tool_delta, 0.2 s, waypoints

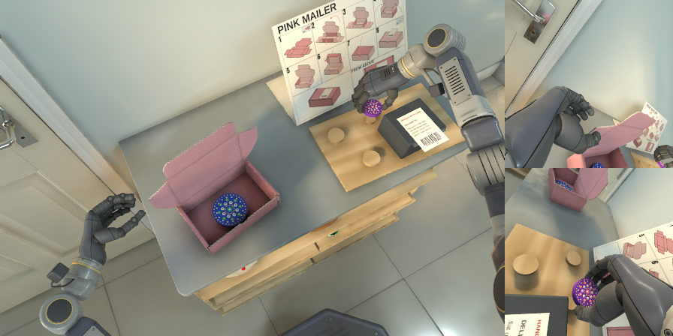R 278 834 605, 0 100 0, -100 0 -4, 45, tips 15 15 124, 21 76 125, 4 75 126, -12 68 122, -27 71 109. L -296 732 289, 78 18 60, 61 1 -79, 29, tips 15 -25 125, 21 -69 126, 4 -69 125, -13 -70 121, -28 -72 109. Base. Camera 915, -5 89 46, 100 6 0

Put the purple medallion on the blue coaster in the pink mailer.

R527546482500500500486t500514499i500493499m501492498l500501500 L499500499499499501500t500500500i500500500m500500500r500500500l500500500 B500500500
